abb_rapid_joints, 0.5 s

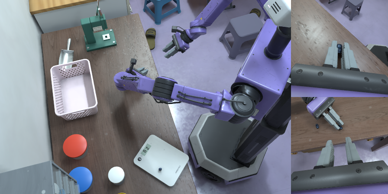R joints 146 -7 24 120 157 -24 15, 505 11 140, 52 51 -68, 69 -72 -1, 30. L joints 98 16 24 58 51 -72 75, 592 102 25, -8 -81 -58, -100 10 0, 14. Torso joints 691. Camera 110 803 1322, 27 -38 -88, -86 -51 -4
T_ROB_R: MoveAbsJ [146.1,-7.4,23.6,120.2,156.9,-23.8,14.6], vmax, fine, tool0;
T_ROB_R: g_MoveTo 29.5;
T_ROB_L: MoveAbsJ [98.1,16.4,23.5,58.2,50.6,-71.7,75.2], vmax, fine, tool0;
T_ROB_L: g_MoveTo 14.5;
Set_torso [691.4];

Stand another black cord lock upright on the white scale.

T_ROB_L: MoveAbsJ [122.3,11.9,6.1,83.3,43.4,-58.4,90.0], vmax, fine, tool0;
T_ROB_L: g_MoveTo 9.5;
